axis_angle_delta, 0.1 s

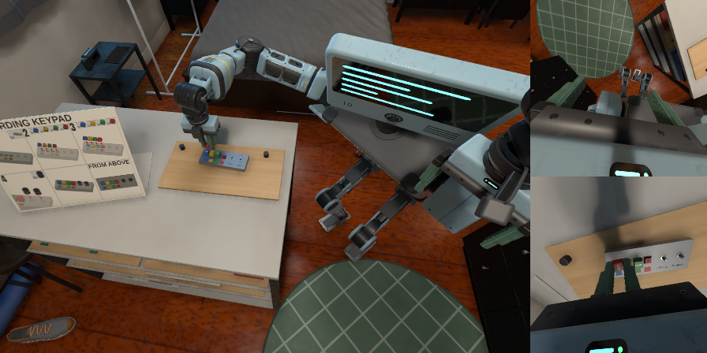R 553 -379 71, 0 0 -100, -72 70 0, 17. L 355 248 372, 0 0 -100, 0 -100 0, 110. Base. Camera 693 236 766, -27 -47 -84, -83 56 -4

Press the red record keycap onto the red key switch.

right position: -0.6 1.2 0.1; rotation: 0.00 0.00 -1.00 21.5; gripper: 0.0
left position: -0.1 0.0 0.0; rotation: 0.39 -0.80 -0.45 0.1
base: 0.0 0.0 0.0
